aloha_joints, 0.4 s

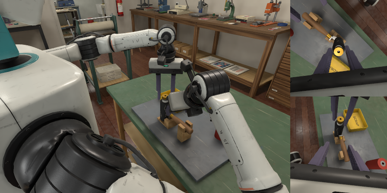R joints 38 50 -27 129 -109 82 5, 452 -136 171, 41 51 -75, 78 -62 0, 60. L joints 90 -1 -79 58 -96 99 -89, 531 -28 149, 0 0 -100, -52 85 0, 42. Torso joints 337. Base. Camera 15 -374 550, 62 56 -54, 65 -76 -4
[1.565, -0.018, -1.385, 1.018, -1.677, 1.723, -1.561, 0.33, 0.662, 0.872, -0.465, 2.259, -1.898, 1.425, 0.083, 0.47, 0.337, 0.000, 0.000, 0.000]

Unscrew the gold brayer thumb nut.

[1.578, -0.016, -1.408, 1.018, -1.653, 1.709, -2.293, 0.02, 0.662, 0.872, -0.465, 2.259, -1.898, 1.425, 0.084, 0.47, 0.337, 0.000, 0.000, 0.000]
